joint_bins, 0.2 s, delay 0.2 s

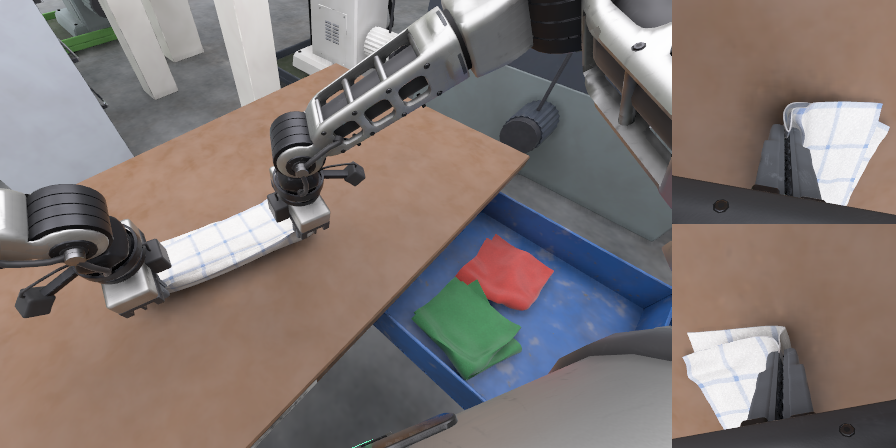R joints 100 19 -128 99 -96 51 -19, 449 -73 886, 17 3 -99, -97 -18 -17, 3. L joints 97 39 -124 115 -109 60 3, 404 165 886, 16 3 -99, 97 18 17, 3. Torso joints 464. Base. Head -19 52. Camera 111 -24 1330, 58 -20 -79, -32 -95 0

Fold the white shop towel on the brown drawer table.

131 130 128 133 128 128 130 66 130 128 129 131 130 130 129 64 122 128 128 128 128 128
